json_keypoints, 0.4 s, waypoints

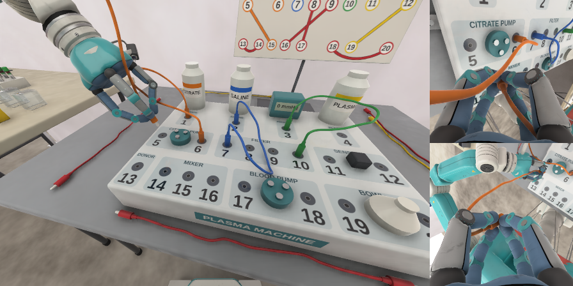R 390 56 1248, -9 61 -79, -60 -66 -44, 6, tips 0 -14 121, 5 0 122, 0 5 122, -14 0 121. L 407 127 913, -12 -56 -82, 57 -72 40, 6, tips 0 9 120, 9 0 121, 0 -10 120, -10 0 120. Base. Head 0 41. Camera 161 0 1052, 75 0 -66, 0 -100 0
{"right": {"points": [401.0, -17.0, 1342.8, 397.4, 64.8, 1254.1, 381.8, 47.6, 1242.6], "thumb": [0.0, -14.4, 121.0], "index": [5.4, 0.0, 122.3], "middle": [0.0, 4.9, 122.0], "ring": [-13.9, 0.0, 120.8]}, "left": {"points": [421.5, 193.8, 1011.9, 414.3, 117.9, 918.4, 399.4, 136.4, 908.1], "thumb": [0.0, 9.3, 120.0], "index": [9.4, 0.0, 120.5], "middle": [0.0, -9.9, 120.4], "ring": [-9.9, 0.0, 120.2]}, "base": [0.0, 0.0, 0.000], "head": [0.001, 0.716]}

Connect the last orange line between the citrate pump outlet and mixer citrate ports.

{"right": {"points": [392.8, -24.4, 1323.8, 387.5, 55.4, 1233.8, 375.4, 42.1, 1224.9], "thumb": [0.0, -4.5, 115.4], "index": [-13.7, 0.0, 109.2], "middle": [0.0, -13.3, 109.3], "ring": [0.2, -2.0, 112.1]}, "left": {"points": [422.7, 188.2, 1012.5, 415.7, 121.0, 912.8, 404.4, 135.8, 905.6], "thumb": [0.0, -20.9, 91.2], "index": [-30.4, 0.0, 73.2], "middle": [0.0, 29.9, 74.1], "ring": [29.6, 0.0, 74.1]}}
